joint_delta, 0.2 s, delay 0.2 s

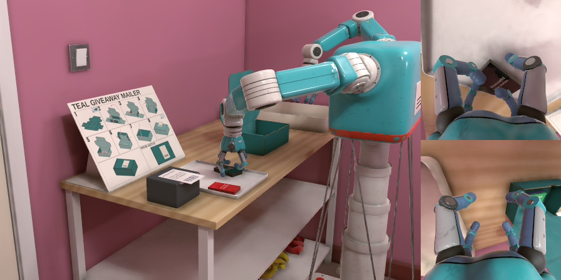R joints 106 83 -111 128 105 -50 13, 372 -258 163, 6 27 -96, 73 65 23, 70, tips 0 -41 123, 41 0 123, 0 42 123, -41 0 123. L joints 54 76 -73 115 77 -70 -57, 384 359 19, 0 1 -100, 32 95 1, 67, tips 0 40 123, 19 0 91, 0 -40 123, -20 0 91. Torso joints 437. Base. Camera -304 1642 535, 50 -82 -27, -86 -52 0

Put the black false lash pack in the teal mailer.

R500500500499500500499501t500500500i500500500m500500500r500500500 L509481499480503493468501t500500499i500500500m500499501r500500500 B500500500
